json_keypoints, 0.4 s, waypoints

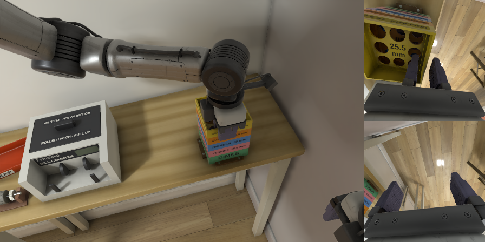R 517 30 172, 0 0 -100, 0 -100 0, 94. L 403 317 138, 0 0 -100, 3 -100 0, 24. Camera 294 -33 620, 3 64 -77, 98 -18 -11
{"right": {"points": [516.8, 29.6, 292.0, 516.8, 86.6, 172.0, 516.8, -27.4, 172.0]}, "left": {"points": [403.1, 316.7, 258.2, 403.3, 294.6, 138.2, 402.0, 338.8, 138.2]}}

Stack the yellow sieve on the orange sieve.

{"right": {"points": [516.8, 29.7, 292.1, 516.8, 86.7, 172.1, 516.9, -27.3, 172.1]}, "left": {"points": [402.6, 316.5, 278.1, 403.3, 274.4, 158.1, 400.8, 358.5, 158.1]}}
